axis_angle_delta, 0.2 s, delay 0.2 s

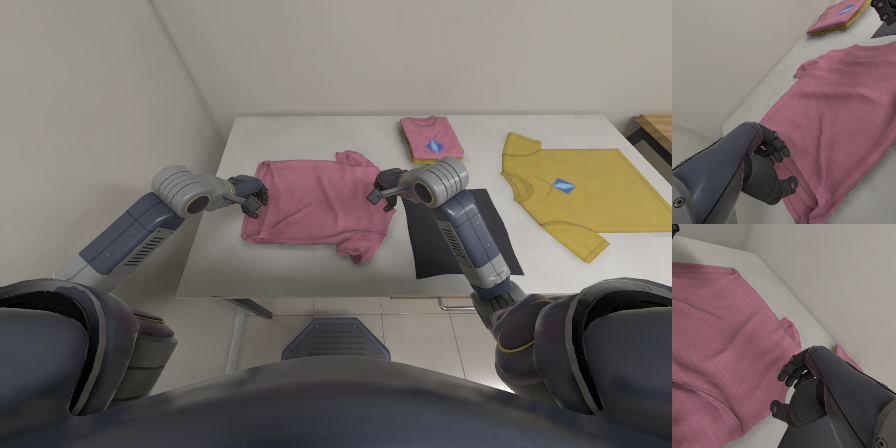R 457 -130 908, 1 0 -100, 96 28 1, 28, tips 15 25 124, 21 69 125, 4 68 125, -13 69 122, -28 71 109. L 440 210 902, 0 0 -100, -96 27 0, 28, tips 15 -25 124, 21 -69 125, 4 -69 126, -12 -69 122, -28 -71 109. Base. Head 0 60. Camera 99 1 1410, 50 0 -87, 0 -100 0

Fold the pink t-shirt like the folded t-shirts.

right position: -6.8 3.0 -2.6; rotation: 0.00 0.07 1.00 8.1; gripper: 2.8; thumb: 0.0 0.0 0.0; index: 0.0 0.0 0.0; middle: 0.0 0.0 0.0; ring: 0.0 0.0 0.0; little: 0.0 0.1 0.0
left position: -2.5 2.8 -2.2; rotation: -0.02 0.06 1.00 2.6; gripper: 2.9; thumb: 0.0 0.0 0.0; index: 0.0 0.0 0.0; middle: 0.0 0.0 0.0; ring: 0.0 0.0 0.0; little: 0.0 0.0 0.0
base: 0.0 0.0 0.0
head: 0.1 -0.1
